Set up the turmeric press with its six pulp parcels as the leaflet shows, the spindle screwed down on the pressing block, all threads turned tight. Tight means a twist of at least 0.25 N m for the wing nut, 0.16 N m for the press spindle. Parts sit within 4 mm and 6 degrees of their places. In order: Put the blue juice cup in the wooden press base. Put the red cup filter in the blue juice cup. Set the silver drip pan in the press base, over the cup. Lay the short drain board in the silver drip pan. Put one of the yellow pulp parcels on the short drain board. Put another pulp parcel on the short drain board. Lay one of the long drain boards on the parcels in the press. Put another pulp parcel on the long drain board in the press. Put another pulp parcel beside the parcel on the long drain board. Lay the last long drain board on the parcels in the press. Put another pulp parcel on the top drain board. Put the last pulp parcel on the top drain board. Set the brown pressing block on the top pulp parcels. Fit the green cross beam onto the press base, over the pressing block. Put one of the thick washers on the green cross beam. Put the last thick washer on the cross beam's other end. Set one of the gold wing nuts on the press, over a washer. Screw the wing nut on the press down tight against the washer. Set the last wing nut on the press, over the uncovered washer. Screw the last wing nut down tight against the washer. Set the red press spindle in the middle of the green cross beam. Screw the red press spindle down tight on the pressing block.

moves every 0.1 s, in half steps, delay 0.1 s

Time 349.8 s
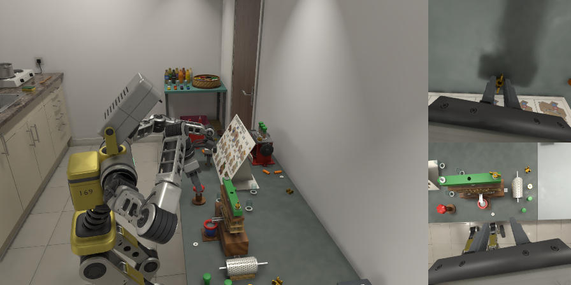C525 R490643472528596509533500405044e468625404 L498718646500600500504500600017e428649633

L501412496500520500500
L504410476500528500500
L508418452499532502500
L512432430499532502500
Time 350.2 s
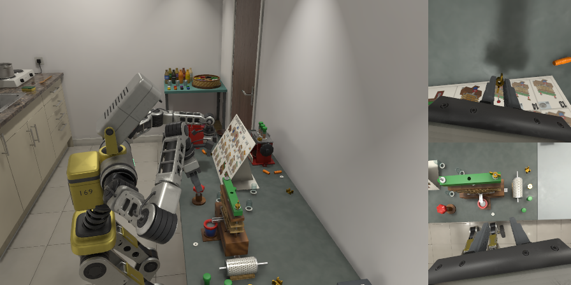C525 R490643472528596509533500405044e468625404 L499699640500600500524500597017e427641633

L516448412500532500500
L517460407500532500500
L518466405500530500500
L519466403500528500500
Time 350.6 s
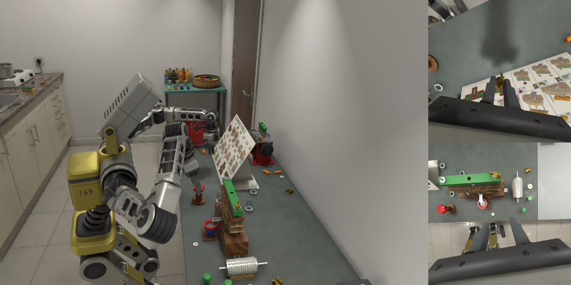C525 R490643472528596509533500405044e468625404 L502690623500600500544500590017e429638631

L517466402500528500500
L516466404500528500500e534474469
L516468404499528502500
L516468404499530502500
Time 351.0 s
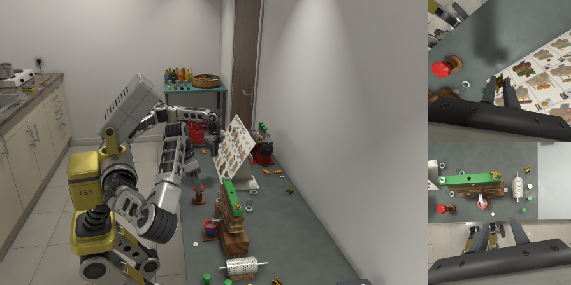C525 R490643472528596509533500405044e468625404 L506682598500600501565500576017e439632623

L518466405498530499500
L518466405498528499500
L517466402500528500500
L517466402500528500500
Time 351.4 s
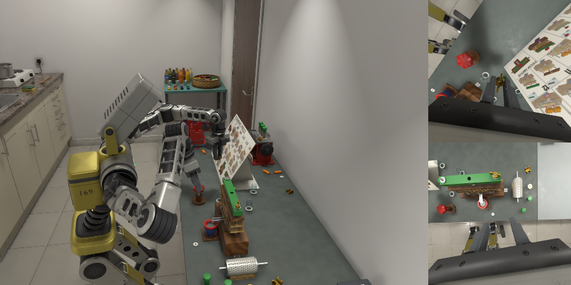C525 R490643472528596509533500405044e468625404 L510675580500600500578500562017e446629616

L518466405500528500500
L518468405500528500500
L516468404498530499500
L516466404498530499500
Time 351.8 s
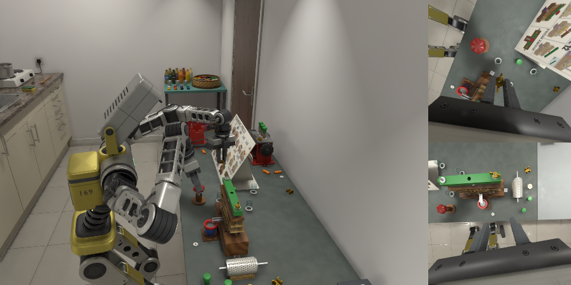C525 R490643472528596509533500405044e468625404 L514667555500600500591500540017e456625597

L518466405500528500500
L516470412501526498500
L514476422501522498500
L511484443500518500500
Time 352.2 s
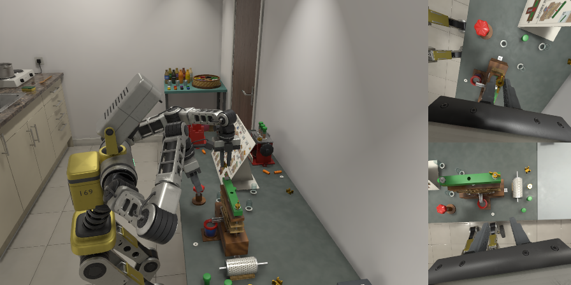C525 R490643472528596509533500405044e468625404 L517661538500600500597500523017e460622582

L507494460500512500500
L505508480
L502518494498502499500
L499514502
